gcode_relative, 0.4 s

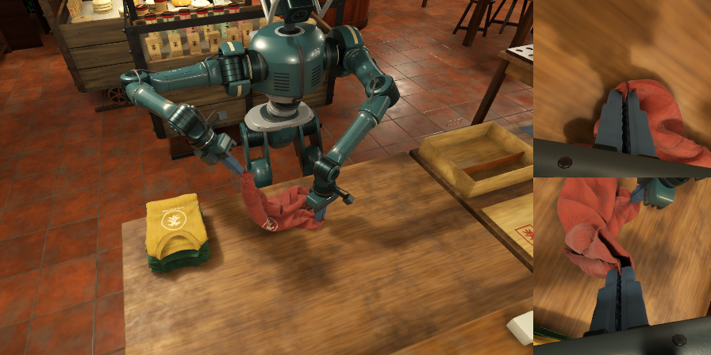R 431 -306 1063, 18 56 -81, 63 56 53, 2. L 488 -56 822, 2 -2 -100, 39 -92 3, 3. Base. Camera 1132 -439 1691, -70 22 -68, 31 95 -2

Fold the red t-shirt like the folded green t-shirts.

T1 G91 G1 X2.6 Y6.0 Z5.6 A-0.3 B-2.6 C2.4 S0.0
T2 G91 G1 X-1.5 Y26.5 Z48.4 A-5.1 B-4.0 C-10.8 S2.3
